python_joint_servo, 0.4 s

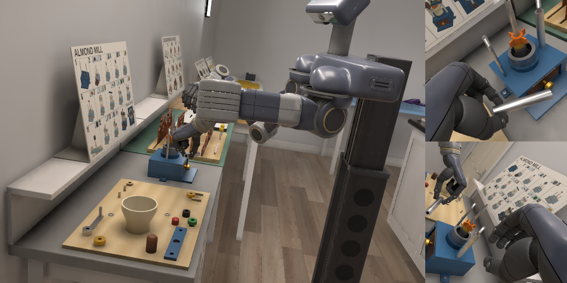R joints 58 48 -28 84 98 -103 -58, 471 -283 216, 22 48 -85, 31 79 53, 20, tips 15 30 124, 21 64 125, 4 64 125, -12 65 122, -28 67 109. L joints 30 94 -103 113 53 -54 87, 439 -11 121, -7 -24 -97, -96 27 0, 4, tips 15 -32 124, 17 -58 125, 6 -45 63, -10 -42 56, -22 -42 51. Torso joints 589. Base. Camera 272 1210 549, 7 -95 -29, -99 -11 13
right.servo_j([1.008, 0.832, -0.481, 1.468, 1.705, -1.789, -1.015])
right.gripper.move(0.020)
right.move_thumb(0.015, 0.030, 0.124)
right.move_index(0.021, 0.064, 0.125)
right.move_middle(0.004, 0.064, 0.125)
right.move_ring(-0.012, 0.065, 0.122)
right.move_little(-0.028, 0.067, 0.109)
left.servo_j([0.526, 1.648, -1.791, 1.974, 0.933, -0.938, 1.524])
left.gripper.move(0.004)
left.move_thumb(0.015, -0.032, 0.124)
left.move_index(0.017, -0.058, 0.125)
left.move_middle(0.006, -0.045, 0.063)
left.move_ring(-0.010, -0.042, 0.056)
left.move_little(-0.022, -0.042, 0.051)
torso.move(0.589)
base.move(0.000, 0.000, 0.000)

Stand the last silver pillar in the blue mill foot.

right.move_thumb(0.015, 0.029, 0.124)
right.move_middle(0.004, 0.065, 0.125)
left.servo_j([0.511, 1.726, -1.757, 2.026, 0.903, -0.976, 1.469])
left.gripper.move(0.000)
left.move_thumb(0.017, -0.042, 0.121)
left.move_index(0.017, -0.050, 0.122)
left.move_ring(-0.010, -0.043, 0.056)
left.move_little(-0.021, -0.041, 0.051)
